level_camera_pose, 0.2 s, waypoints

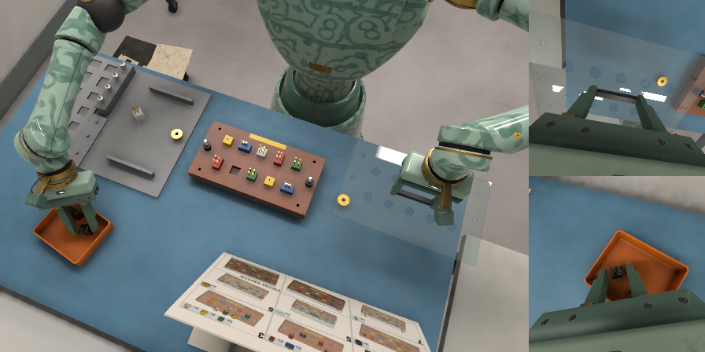R -396 820 228, 10 82 -56, -98 -1 -19, 33. L 290 733 265, 0 100 0, -93 0 37, 69. Base. Camera 1671, -1 92 39, 100 1 0
R401705307510582444402499481033 L573683316500600500407500537069 B500500500

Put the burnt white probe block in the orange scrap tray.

R401705307511582444402499481036 L572683316500600500407500537059
